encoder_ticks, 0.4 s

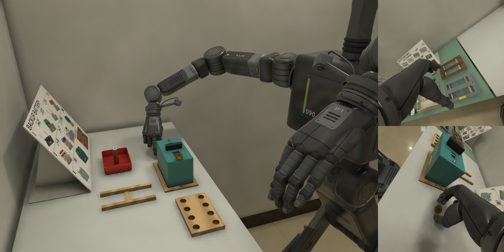R joints 81 76 -106 72 137 -60 -92, 408 -477 19, 0 0 -100, 38 93 0, 35, tips 15 22 124, 24 72 125, 6 72 125, -10 40 66, -21 39 59. L joints 87 62 -49 119 76 -101 48, 418 281 340, 0 0 -100, -100 0 0, 96, tips 15 12 123, 21 -106 124, 4 -106 125, -13 -107 122, -28 -104 102. Torso joints 361. Base. Camera 751 561 627, -38 -82 -42, -91 42 0
2967,2910,843,2867,3606,1364,1001,35,15,22,124,24,72,125,6,72,125,-10,40,66,-21,39,59,3035,2759,1487,3401,2914,894,2600,96,15,12,123,21,-106,124,4,-106,125,-13,-107,122,-28,-104,102,361,0,0,2048

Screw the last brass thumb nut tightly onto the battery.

2963,2908,843,2867,3608,1368,998,27,15,26,124,24,67,125,6,67,125,-10,40,65,-21,39,59,3035,2759,1487,3401,2914,894,2600,96,15,12,123,21,-106,124,4,-106,125,-13,-107,122,-28,-104,102,361,0,0,2048
